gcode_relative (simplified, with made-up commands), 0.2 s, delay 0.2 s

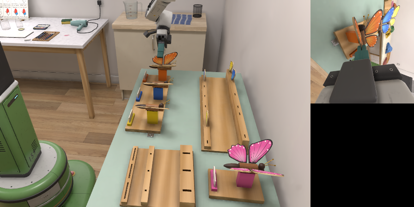R 625 268 121, -10 -79 -60, -7 -60 80, 2. Base. Camera 630 -910 638, -2 83 -56, 100 2 -2

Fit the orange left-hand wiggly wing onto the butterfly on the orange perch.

G91 G1 X0.0 Y0.0 Z0.0 A0.0 B0.0 C0.0 S14.7
